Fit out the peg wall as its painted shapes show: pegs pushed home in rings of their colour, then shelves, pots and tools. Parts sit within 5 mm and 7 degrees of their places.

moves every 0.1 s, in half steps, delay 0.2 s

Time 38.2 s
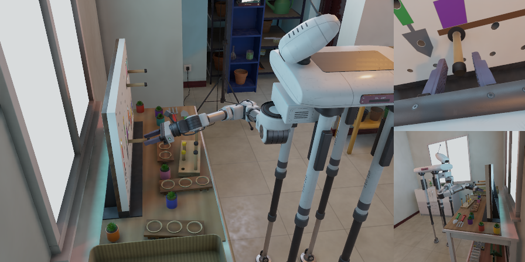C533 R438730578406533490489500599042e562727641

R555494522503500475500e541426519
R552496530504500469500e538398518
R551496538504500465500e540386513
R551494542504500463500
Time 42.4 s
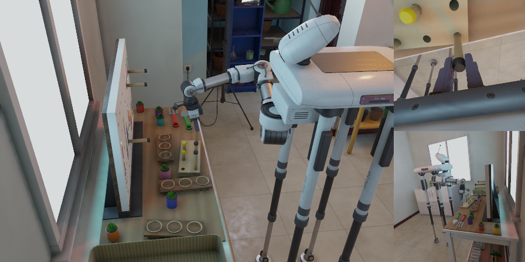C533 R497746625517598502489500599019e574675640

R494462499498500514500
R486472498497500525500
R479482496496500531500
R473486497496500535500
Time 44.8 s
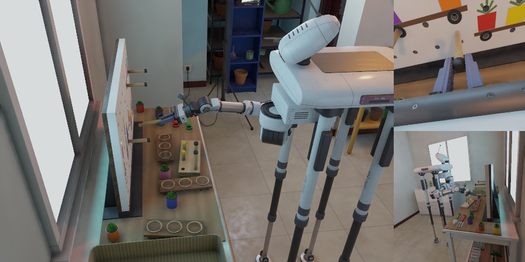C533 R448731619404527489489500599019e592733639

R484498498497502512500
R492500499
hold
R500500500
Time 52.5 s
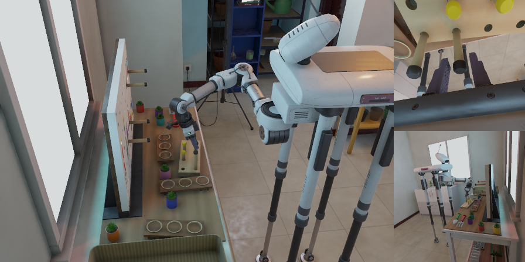C533 R495747590532595503489500599020e550677637

hold
hold
R500488500
R500476500
R500466504499500506500
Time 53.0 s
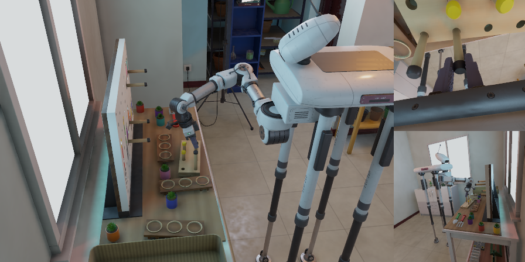C533 R495746590532595503489500599020e550676637

R499458506498500514500
R498456516497500525500
R497456527498500531500
R496456535496500535500
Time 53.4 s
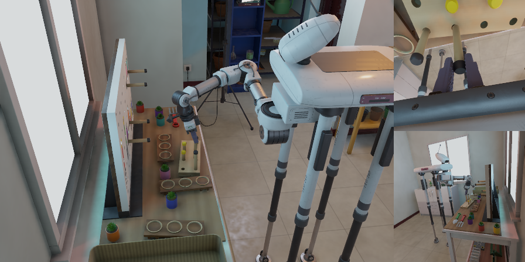C533 R495737592522598502489500599020e558673638

R491458541496500537500
R485464544496500537500
R481468545494500535500
R473474548494500535500
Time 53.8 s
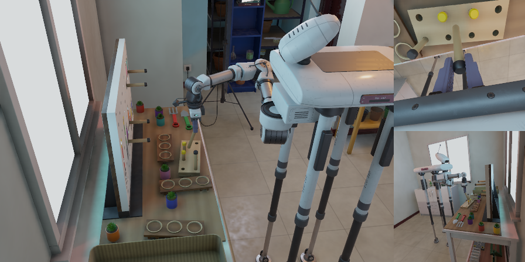C533 R493728600495600500489500599020e576674641

R470482548496500537500
R464490549496500537500
R459498547496500537500
R453506548496500537500
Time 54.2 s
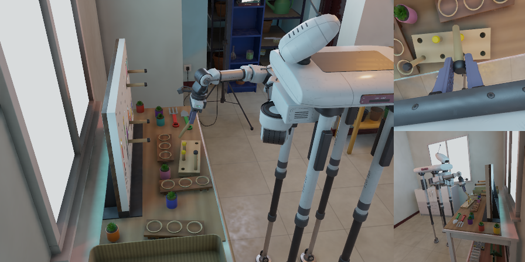C533 R487724611469595496489500599020e589684642

R447514547496500537500
R443522545496500537500
R439528544496500537500
R433538544496500537500
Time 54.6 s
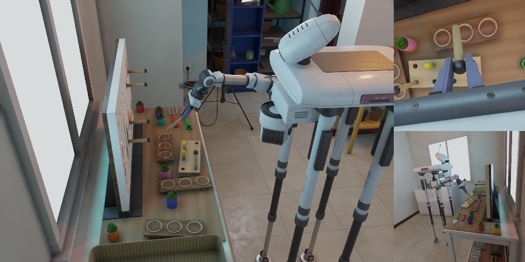C533 R475727621444583494489500599020e594699643

R429544543496500537500
R426550539496500537500
R426556535496500537500
R423560533496500537500
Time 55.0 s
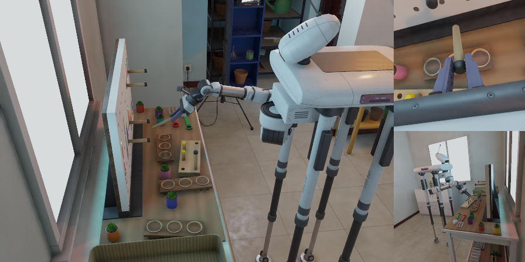C533 R460736631424564491489500599020e593718642

R427558531494500535500
R440548521496500533500
R453534514497502529500
R471518508498502518500
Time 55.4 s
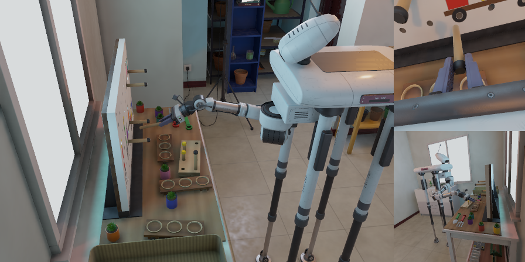C533 R445747638410542490488500599020e587738637

R486510502497500510500
R496504500499500506500
hold
hold
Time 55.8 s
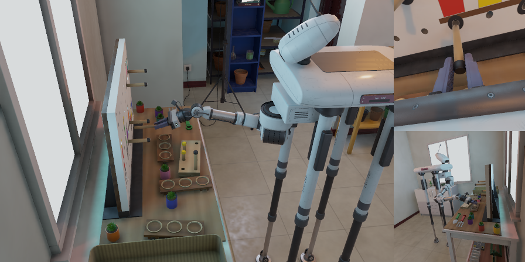C533 R441750639406533490489500599020e585745634

hold
R494498499
R490496499
R488496499
R490496499
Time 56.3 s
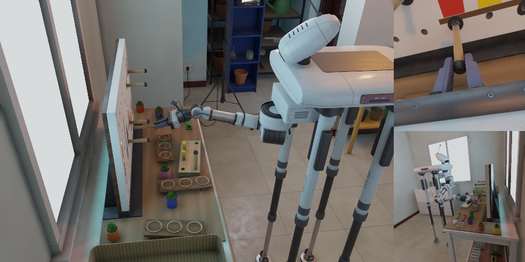C533 R440750639406533490489500599020e584744634

R490498499
R490502499
R492502499
R492502499
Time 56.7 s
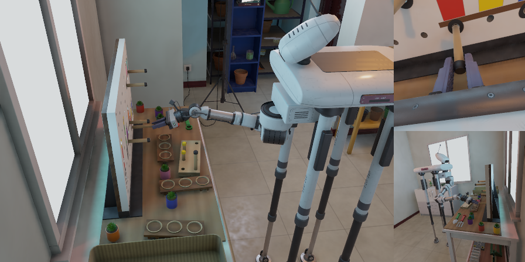C533 R438750639406533490489500599020e582744635

R488500497
R481500496
R469500494
R459502493
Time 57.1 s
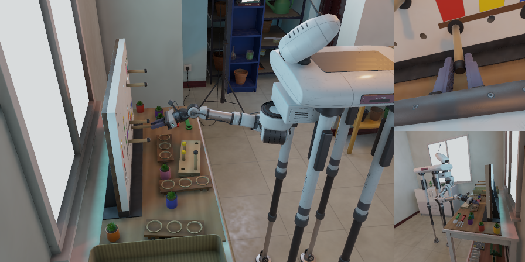C533 R436750639406533490489500599020e580744635

R457504493
R463502492
R473502493
hold
